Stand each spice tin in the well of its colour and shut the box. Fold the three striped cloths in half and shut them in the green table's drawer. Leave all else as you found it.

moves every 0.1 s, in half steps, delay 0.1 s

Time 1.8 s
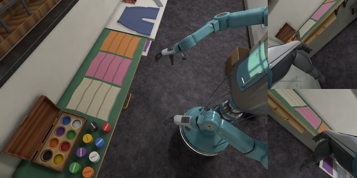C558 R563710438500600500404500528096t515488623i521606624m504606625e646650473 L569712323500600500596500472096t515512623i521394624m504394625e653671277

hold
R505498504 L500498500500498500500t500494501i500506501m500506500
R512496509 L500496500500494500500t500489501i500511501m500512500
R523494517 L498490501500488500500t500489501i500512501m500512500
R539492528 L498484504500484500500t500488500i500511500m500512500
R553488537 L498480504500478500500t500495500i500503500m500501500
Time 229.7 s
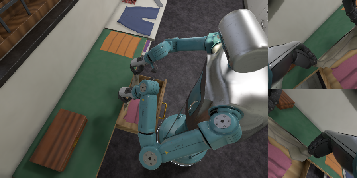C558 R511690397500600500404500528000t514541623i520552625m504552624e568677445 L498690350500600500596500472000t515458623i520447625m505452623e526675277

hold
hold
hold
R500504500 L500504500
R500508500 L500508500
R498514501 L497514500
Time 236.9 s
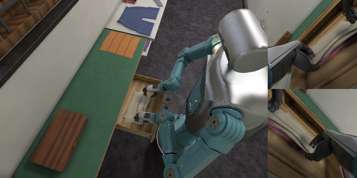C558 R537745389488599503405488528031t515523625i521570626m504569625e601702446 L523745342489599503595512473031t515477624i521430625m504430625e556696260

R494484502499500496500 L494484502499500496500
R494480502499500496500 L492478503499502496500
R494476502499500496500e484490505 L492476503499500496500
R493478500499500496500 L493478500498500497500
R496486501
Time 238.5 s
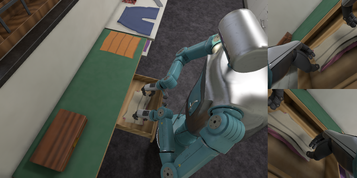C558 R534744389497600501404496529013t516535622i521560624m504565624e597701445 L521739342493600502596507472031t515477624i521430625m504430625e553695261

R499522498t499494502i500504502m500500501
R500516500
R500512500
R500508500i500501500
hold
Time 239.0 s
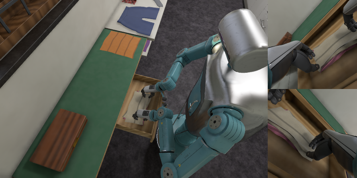C558 R534748389497600501404496529020t515530624i521564626m504565625e598702444 L521739342493600502596507472031t515477624i521430625m504430625e553695261

hold
hold
R500502500499500498500t500505500i500494500m500495500
R500504500499500496500
Ri500494500m500494500
Rt500504500i500494500m500494500
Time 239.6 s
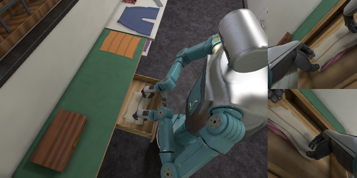C558 R534749389498600501404498529012t515533624i521559626m504561626e598702444 L521739342493600502596507472031t515477624i521430625m504430625e553695261

Rt500504500i500494500m500494500
Rt500504500i500493499m500494499
Rt500505500i500493499m500494500
Rt500505500i500494499m500495500
R500502500t500506500i500495499m500494500
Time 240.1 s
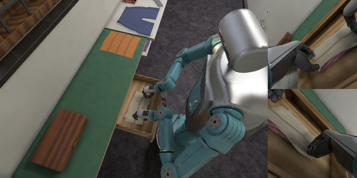C558 R534749389499600501404498529001t515536625i521552626m504553626e598702444 L521739342493600502596507472031t515477624i521430625m504430625e553695261

Rt500505499i499498499m500498499
Rt501513496i499493497m500495497
Rt502521492i498488495m501492495
Rt503527490i498486494m501490496
hold
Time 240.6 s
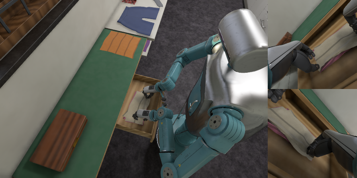C558 R534749389498600500404498529000t515536626i521548625m504550625e598702444 L521739342493600502596507472031t515477624i521430625m504430625e553695261

hold
hold
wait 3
R500498500
R498494501
R498490501
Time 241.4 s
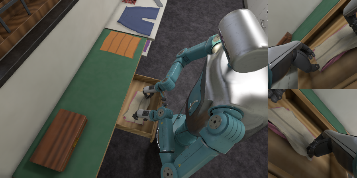C558 R534749389499600501404498529000t515537626i523547625m504549626e598702444 L521739342493600502596507472031t515477624i521430625m504430625e553695261

R498488501
R498484501e490494507
R497482500t503525490
R496482501
R497482500
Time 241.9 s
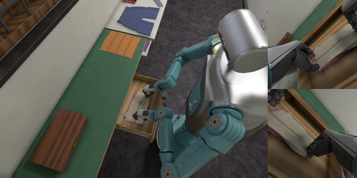C558 R534745389499600501404498529000t514538625i523547625m504549626e596701445 L521739343493600502596507472031t515477624i521430625m504430625e553695261

R498484501
R498486501
hold
hold
hold
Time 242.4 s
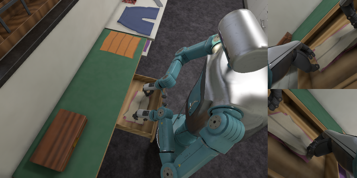C558 R533742389499600501404498529000t514538625i523547625m504549626e595700445 L521739342493600502596507472031t515477624i521430625m504430625e553695261

R502504499
R502508499
R503512498
R505514496
R505516496
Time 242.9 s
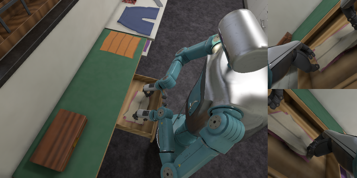C558 R534744389499600501404498529000t514538625i523547625m504549626e596700445 L521739342493600502596507472031t515477624i521430625m504430625e553695261

R505516496
R503516498
R503514498
R503510498
R502506499
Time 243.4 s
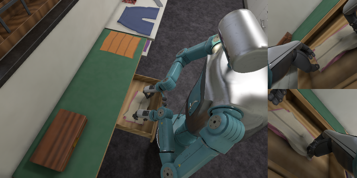C558 R535748388499600501404498529000t514538625i523547625m504549626e597702444 L521739342493600502596507472031t515477624i521430625m504430625e553695261

R502504499
hold
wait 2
Rt503522492i497490496m500495497
Rt502508497i499503500m500505499
Rt501492498i500517501m500519501
